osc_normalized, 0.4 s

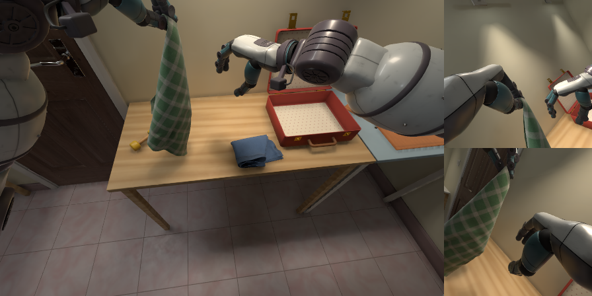R 672 -81 293, 35 34 -87, 74 48 48, 61, tips 22 17 153, 30 99 154, 6 98 154. L 648 62 455, 53 -41 -75, -66 37 -66, 0, tips 21 -52 154, 32 -65 156, 6 -58 152. Base. Head -6 54. Camera 210 -8 599, 59 -6 -81, -10 -99 0

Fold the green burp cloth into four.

[-0.025, -0.114, -0.042, 0.182, 0.224, 0.011, -0.02, -0.002, 0.008, 0.004, 0.000, 0.000, 0.000, 0.000, 0.000, 0.000, -0.002, -0.033, 0.004, 0.000, 0.000, 0.000, 1.00, 0.000, 0.000, 0.000, 0.000, 0.000, 0.000, 0.000, 0.000, 0.000, 0.000, 0.000, 0.000, 0.000, 0.000]
